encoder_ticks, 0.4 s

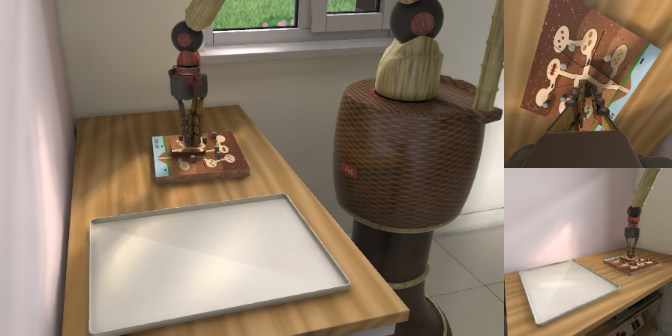R joints 34 26 36 85 0 32 -134, 514 -322 67, 1 0 -100, 98 18 1, 12. Torso joints 249. Base. Camera 1025 872 594, -46 -77 -44, -86 51 1
2432,2340,2458,3017,2050,2417,523,12,249,0,0,2048

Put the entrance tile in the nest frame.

2432,2349,2461,3012,2050,2410,523,0,249,0,0,2048
